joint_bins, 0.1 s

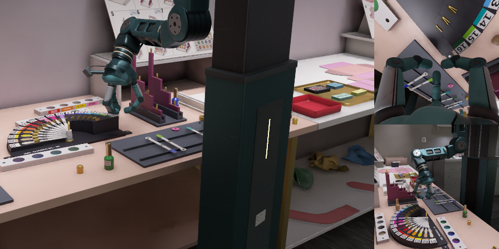R joints 14 -7 92 38 -101 70, 308 13 77, -2 1 -100, 15 -99 -1, 20, tips 0 -18 136, 16 9 137, -16 9 137. Torso joints 835. Base. Camera -746 1039 564, 58 -74 -33, -78 -63 4

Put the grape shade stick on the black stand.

140 124 131 128 131 129 36 128 128 128 128 128 128 128 128 128 128 128 128 128
